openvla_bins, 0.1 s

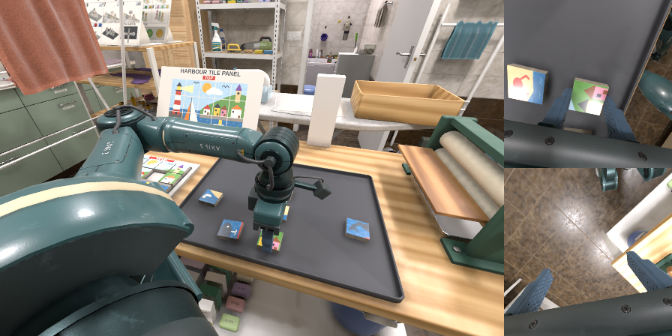R 486 145 -35, 0 83 56, -66 -42 62, 110. L 39 145 454, 0 83 56, -29 53 -80, 47. Base. Head 49 34. Camera 1199, 0 -83 -56

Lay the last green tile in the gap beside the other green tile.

128 128 128 128 128 128 255 127 125 126 128 128 128 81 128 128 128 128 128
